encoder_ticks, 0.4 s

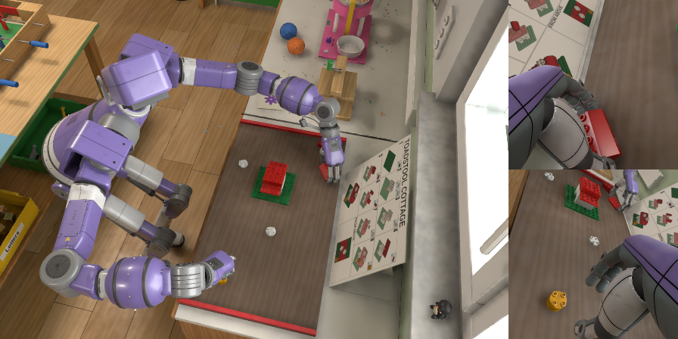R joints 95 84 -53 99 118 -75 -53, 460 -363 130, 0 0 -100, 43 90 0, 44, tips 15 17 124, 24 76 125, 6 76 125, -10 40 66. L joints 110 24 -71 45 98 -63 -48, 699 132 25, 0 0 -100, -51 86 0, 61, tips 15 -8 125, 24 -85 125, 7 -85 126, -10 -40 66. Torso joints 291. Base. Camera 664 -801 1290, -13 56 -81, 97 24 0
3132,3008,1445,3171,3387,1197,1440,44,15,17,124,24,76,125,6,76,125,-10,40,66,3300,2324,1245,2561,3158,1336,1506,61,15,-8,125,24,-85,125,7,-85,126,-10,-40,66,291,0,0,2048

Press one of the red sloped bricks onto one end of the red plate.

3130,3008,1443,3171,3386,1200,1439,44,15,17,124,24,76,125,6,76,125,-10,40,66,3327,2357,1209,2639,3160,1348,1589,42,18,-51,114,22,-62,122,5,-64,121,-10,-41,61,293,0,0,2048
